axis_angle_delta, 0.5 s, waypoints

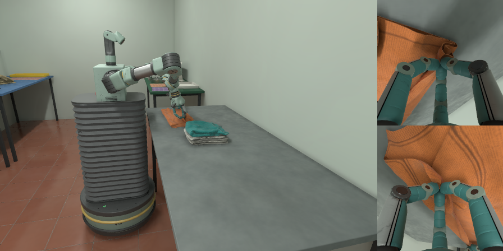R 463 -142 38, 29 0 -96, -48 87 -15, 2, tips 0 -10 143, 7 4 143, -7 3 143. L 509 160 31, 40 0 -91, 46 86 21, 0, tips 0 9 143, 5 -6 143, -4 0 141. Base. Camera 156 -1557 473, 23 92 -32, 97 -23 2

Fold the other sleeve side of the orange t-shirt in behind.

right position: -0.1 0.0 -0.3; rotation: -0.10 -1.00 0.01 1.0; gripper: 1.3; thumb: 0.0 1.8 -1.1; index: -2.3 -1.3 -1.8; middle: 2.3 -1.2 -1.7
left position: -0.1 0.0 -0.1; rotation: -0.42 -0.90 -0.03 1.2; gripper: 1.5; thumb: 0.0 -1.8 -1.1; index: -2.1 1.5 -1.9; middle: 2.0 1.0 -1.6
base: 0.0 0.0 0.0
